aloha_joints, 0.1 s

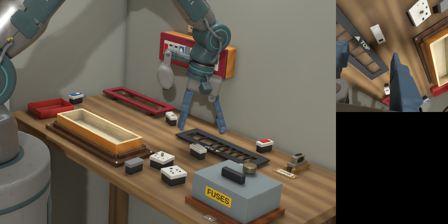R joints -12 38 99 8 53 -59, 545 134 70, -18 8 -98, -89 41 19, 90. Torso joints 139. Camera -10 -1122 581, 35 88 -33, 93 -35 7
[-0.203, 0.664, 1.721, 0.141, 0.917, -1.031, 1.00, 0.139]

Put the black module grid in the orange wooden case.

[-0.190, 0.748, 1.581, 0.022, 1.006, -1.426, 1.00, 0.139]
